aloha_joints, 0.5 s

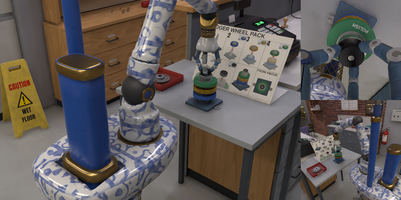R joints 10 17 15 104 -5 60 104, 488 20 159, -1 0 -100, -12 -99 0, 35, tips 0 -25 145, 25 7 145, -18 17 145. Torso joints 571. Base. Camera -687 -736 726, 66 60 -45, 67 -74 -2
[0.177, 0.304, 0.267, 1.806, -0.088, 1.049, 1.815, 0.24, 0.000, -0.025, 0.145, 0.025, 0.007, 0.145, -0.018, 0.017, 0.145, 0.571, 0.000, 0.000, 0.000]

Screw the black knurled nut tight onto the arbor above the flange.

[0.167, 0.301, 0.255, 1.811, -0.084, 1.043, 1.866, 0.14, 0.001, -0.004, 0.135, -0.008, 0.003, 0.129, -0.001, -0.010, 0.130, 0.571, 0.000, 0.000, 0.000]
